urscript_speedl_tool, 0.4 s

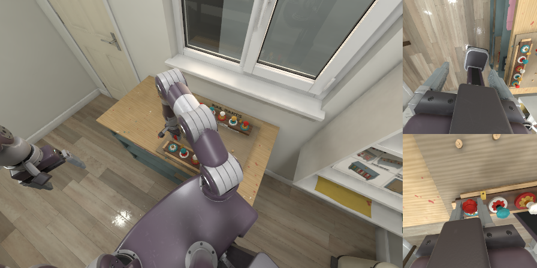R -153 802 490, 0 100 1, 87 0 -49, 34. L -450 496 157, 0 100 0, 74 0 68, 94. Base. Head -43 57. Camera 908, 0 84 54, 100 0 0

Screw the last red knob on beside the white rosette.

speedl(in_tool([-0.002, -0.004, 0.000, 0.00, 0.00, 0.00]), a=5) # right
rq_move(184) # right
speedl(in_tool([0.000, 0.000, 0.000, 0.00, 0.00, 0.00]), a=5) # left
rq_move(0) # left
set_base([0.000, 0.000, 0.000])
set_head([0.00, 0.00])
